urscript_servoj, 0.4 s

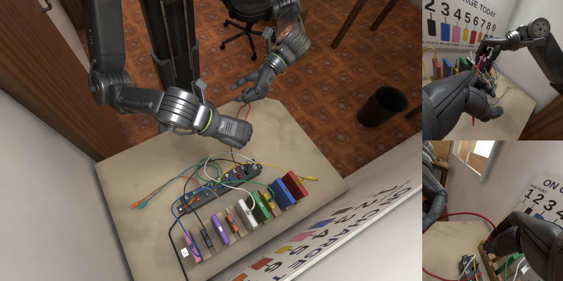R joints 18 25 -12 111 57 -73 -7, 506 -125 245, 3 35 -94, 78 58 24, 1, tips 15 29 105, 13 48 105, 5 38 52, -8 36 47, -18 35 42. L joints 18 24 -38 114 68 -58 34, 387 -59 241, -46 -72 -52, -86 51 6, 12, tips 13 -22 104, 13 -57 105, 5 -37 62, -9 -34 55, -18 -33 50. Torso joints 935. Base. Camera 671 -340 759, -35 25 -90, 57 82 1
servoj([0.3096, 0.4434, -0.2062, 1.9437, 0.9868, -1.2796, -0.1259]) # right
rq_move(251) # right
set_thumb([0.015, 0.029, 0.105]) # right
set_index([0.013, 0.048, 0.105]) # right
set_middle([0.005, 0.038, 0.052]) # right
set_ring([-0.008, 0.036, 0.047]) # right
set_little([-0.018, 0.035, 0.042]) # right
servoj([0.3183, 0.4138, -0.6667, 1.9820, 1.1863, -1.0095, 0.5979]) # left
rq_move(216) # left
set_thumb([0.013, -0.022, 0.104]) # left
set_index([0.013, -0.057, 0.105]) # left
set_middle([0.005, -0.037, 0.062]) # left
set_ring([-0.009, -0.034, 0.055]) # left
set_little([-0.018, -0.033, 0.050]) # left
set_torso([0.935])
set_base([0.000, 0.000, 0.0000])

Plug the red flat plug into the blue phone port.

servoj([0.2543, 0.4738, -0.2011, 1.9988, 0.9969, -1.2533, -0.1251]) # right
rq_move(254) # right
set_thumb([0.016, 0.048, 0.097]) # right
set_index([0.017, 0.030, 0.098]) # right
set_ring([-0.008, 0.035, 0.048]) # right
set_little([-0.018, 0.036, 0.042]) # right
servoj([0.3178, 0.4136, -0.6672, 1.9834, 1.1844, -1.0094, 0.5989]) # left
set_index([0.012, -0.056, 0.105]) # left
set_base([0.000, 0.000, -0.0003])
